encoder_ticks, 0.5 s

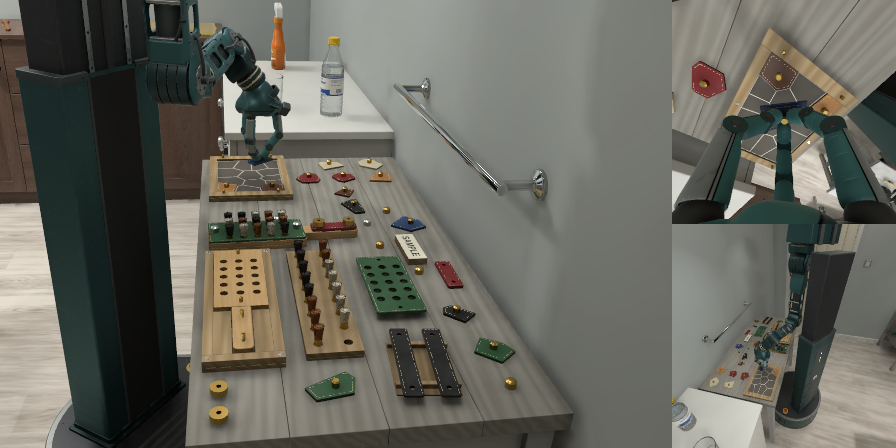R joints -109 -5 104 -37 -83 -113, 47 299 87, 0 -1 -100, -75 -66 0, 7, tips 0 -11 153, 11 6 152, -10 6 152. Torso joints 762. Base. Camera 821 -853 576, -40 81 -43, 89 46 5
808,1991,3229,1629,1099,759,7,0,-11,153,11,6,152,-10,6,152,762,0,0,2048

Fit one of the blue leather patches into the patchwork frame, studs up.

863,2132,3041,1847,1383,320,0,0,-4,149,4,1,148,-3,1,148,762,0,0,2048
